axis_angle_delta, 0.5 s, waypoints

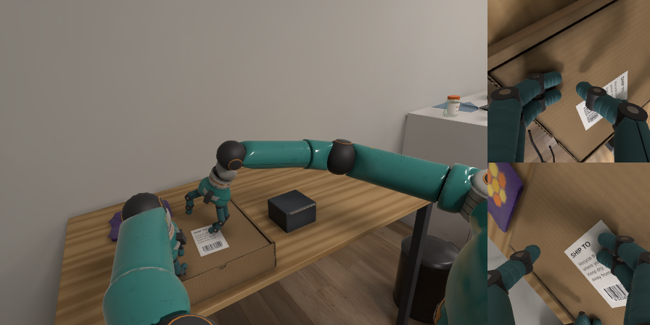R 734 -37 920, 50 7 -86, -85 -16 -50, 66, tips 0 -42 146, 12 41 147, -12 40 147. L 690 101 904, 26 -41 -87, 46 -74 49, 16, tips 0 17 145, 12 -16 146, -12 -16 146. Base. Camera 248 439 1362, 52 -76 -39, -84 -53 -9

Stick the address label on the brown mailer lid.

right position: 1.9 0.1 -0.3; rotation: -0.47 -0.82 -0.33 0.2; gripper: 6.7; thumb: 0.0 0.0 0.0; index: 0.0 0.1 0.0; middle: 0.0 0.1 0.0
left position: 0.1 0.1 -0.8; rotation: 0.31 0.94 -0.11 0.4; gripper: 2.4; thumb: 0.0 -0.1 0.0; index: 0.0 -0.9 0.3; middle: 0.0 -0.8 0.2
base: 0.0 0.0 0.0
